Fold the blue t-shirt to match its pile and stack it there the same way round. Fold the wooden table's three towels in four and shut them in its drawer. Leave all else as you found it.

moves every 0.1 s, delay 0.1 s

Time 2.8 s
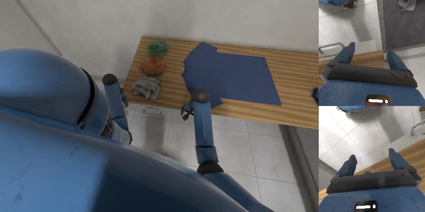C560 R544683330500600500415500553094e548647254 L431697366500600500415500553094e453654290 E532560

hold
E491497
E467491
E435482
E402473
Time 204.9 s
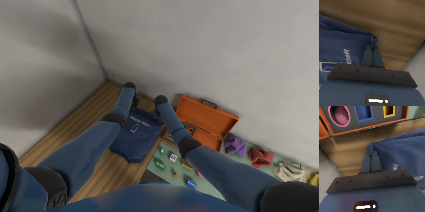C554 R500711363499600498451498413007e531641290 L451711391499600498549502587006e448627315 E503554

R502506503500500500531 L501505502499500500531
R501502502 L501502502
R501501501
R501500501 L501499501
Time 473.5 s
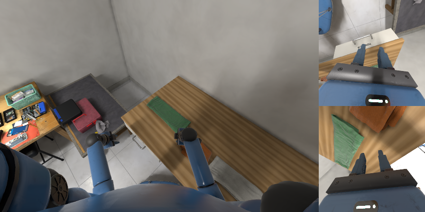C554 R530708331492595531491530405038e553658235 L425719332520591537461473588037e448658239 E503554

R524489493498502498500 L503504498497485491500
R523489493497502498500 L503504499497485491500
R523490494497502498500 L503503500498485491500
R523490494 L503504499498485491500
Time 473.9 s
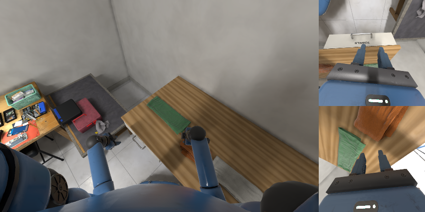C554 R540703328495596527489527404038e552658233 L426721332523589538439483577037e448658239 E503554

R523491492498502499500 L503505498497485491500
R523491492497502498500 L503504498497486490500
R524491493497502498500 L504504499497486490500
R524491493498502498500 L503504499497486490500
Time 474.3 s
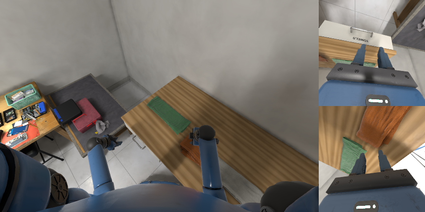C554 R551699325497597524487524404038e552658232 L427723331527587541421496561037e449658238 E503554

R523493492498502498500 L503504499497486490500
R523494492498502498500 L504504499497486490500
R524494491498502498500 L504504499497486490500
R524493491498502498500 L504505499497487490500
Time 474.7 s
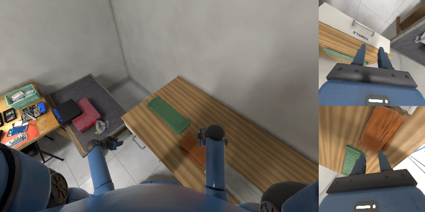C554 R561696321500598521485521403038e550658232 L429724331531585543410511543037e449657238 E503554

R524494491498502498500 L505505499497487490500
R524494491498502498500 L505504500496487489500
R524494491498503498500 L505504500496487488500
R524494490499503498500 L505504501497487488500
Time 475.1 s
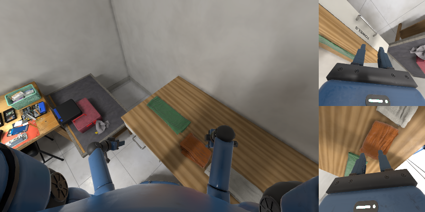C554 R572693317503598518482519403038e549658232 L431727331536582545407528523037e450657238 E503554

R525495490499503498500 L506505500497488488500
R525495489498503498500 L506504501496488488500
R525495489499503498500 L506504501496488487500
R524495490499503498500 L507504501497489487497
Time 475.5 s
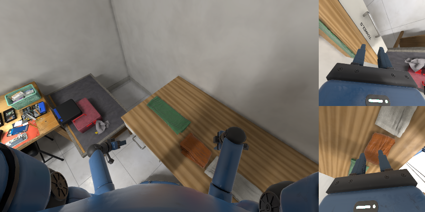C554 R583691313507598516478517404038e548658234 L433729331541577548411546503037e450658239 E503554

R524495489499503498500 L507505501496489487500
R525495489499503498500 L507505502496489486500
R525496488499503498500 L507504502496489486500
R525497488499503498500 L508504502496490486500
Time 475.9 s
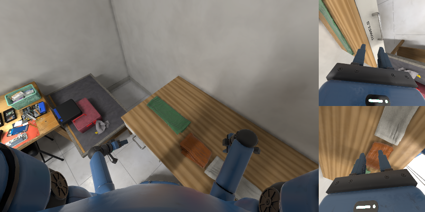C554 R594689308510598515474517405038e548658235 L436731332548571552424563485037e449658240 E503554

R525497488499504498500 L508505502496490486500
R525497488499504498500 L508505501496490486500
R524497489500503498500 L507504501496492486500
R522498489500503498500 L507503502496493487500
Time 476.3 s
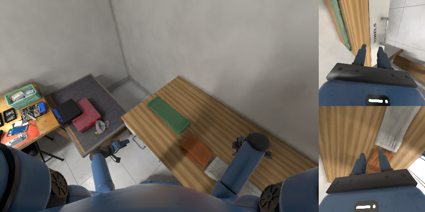C554 R605687302513598513470516406038e549658238 L440733332554563555442576470034e448658242 E503554

R517499491500502498500 L505503502496494490500
R512499494500502498500 L504503500497496493500
R506499497 L502501500499498496500
hold
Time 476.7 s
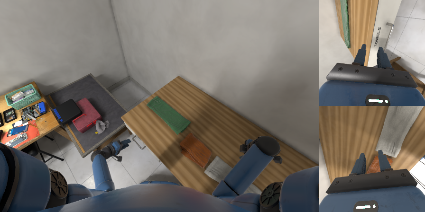C554 R612687298516598513467517407038e550658239 L442735333559557557458582461034e446658244 E503554

hold
R500500500
L500500500
R500504500e501504501 L500504500e500504500
R500511500e501511501 L500511500e500511500
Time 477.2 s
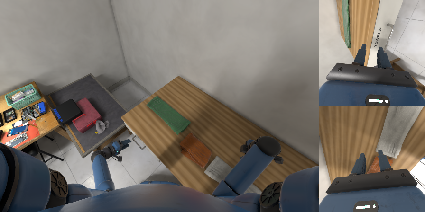C554 R613687298516598513466517407038e550658239 L442735333559557557459582461034e446658244 E503554

R500518500e500518500 L500518500e500518500
R500524500e500521500 L500524500e499521502
R500527500e499521499 L500526500e498521503
R500523500e500520500 L500523500e499520502
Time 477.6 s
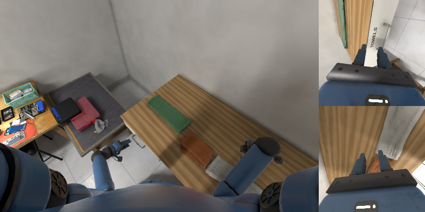C554 R613688298516598513466517407038e549658239 L442736333559557557459582461034e446658245 E503554

R500519500e500520500 L500519500e500520500
R500518500500500500500e501520501 L500519500e500520499
R500519499e501520501 L500520499e500520499
R500519500e500520500 L500519500e500520499
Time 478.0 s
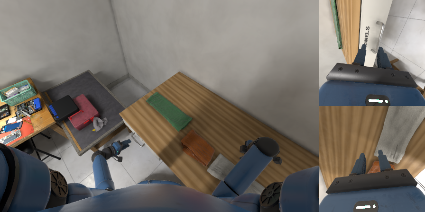C554 R613689298516598512466517407038e549658239 L442736333559557557459582461034e445658245 E503554

R500519500e500520500 L500518500e501520499
R500515500e501520501 L500515500e502520497
R500508500e502515502 L500509500e502515497
L500502500
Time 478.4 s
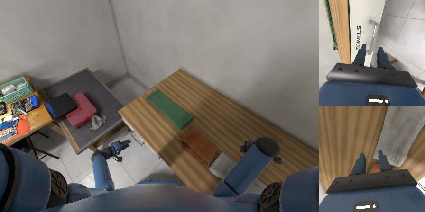C554 R613688298516598512466517407038e549658239 L442736333559557557459582461034e446658245 E503554

hold
hold
hold
L500501501
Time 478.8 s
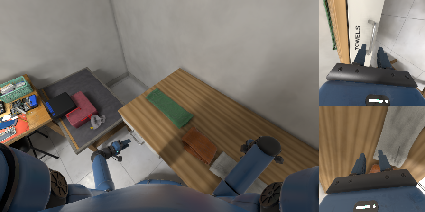C554 R613687298516598512466517407038e550658240 L442735333559557557459582461034e446658244 E503554

L503503503
L506505505
L509508508
L511510511
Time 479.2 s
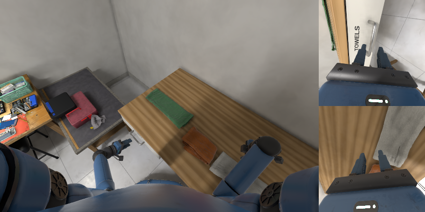C554 R613687298516598512466517407038e550658239 L444736335559557557459582461034e446658245 E503554

L513511512
L513511512
L513512512
L513511512
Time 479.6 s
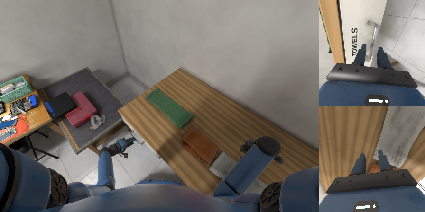C554 R613687298516598512466517407038e550658239 L450741340559557557459582461034e443658250 E503554

L510509509
L507506506
hold
hold
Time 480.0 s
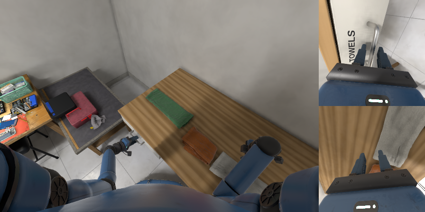C554 R613687298516598512466517407038e550658239 L454745344559557557459582461034e441658255 E503554

hold
L500500500
L500500500500500500466
hold
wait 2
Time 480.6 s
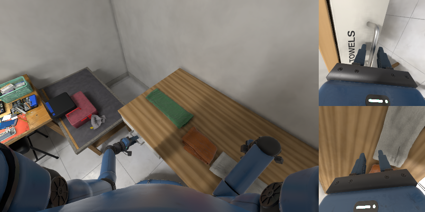C554 R613687298516598512466517407038e550658239 L454745344559557557459582461034e441658255 E503554

hold
hold
hold
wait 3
L497500497
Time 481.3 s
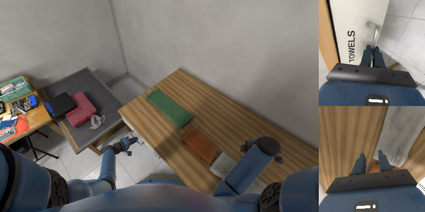C554 R613687298516598512466517407038e550658239 L454745344559557557459582461012e441658255 E503554

L494500494
L490500490
L486500486
L484500483
